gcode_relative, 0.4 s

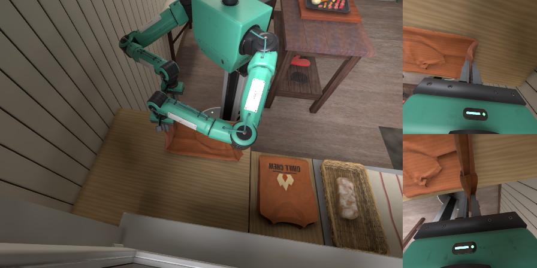R 416 -6 1031, -1 0 -100, 64 -77 0, 7. L 563 115 1029, 0 0 -100, 64 -77 0, 5. Base. Camera 770 641 1871, -33 -39 -86, -76 65 -1

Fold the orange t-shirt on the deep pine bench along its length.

T1 G91 G1 X0.0 Y0.0 Z0.0 A0.0 B0.0 C0.0 S4.4
T2 G91 G1 X0.0 Y0.0 Z0.0 A0.0 B0.0 C0.0 S0.0
M100 (base) -11.0 13.5 0.0
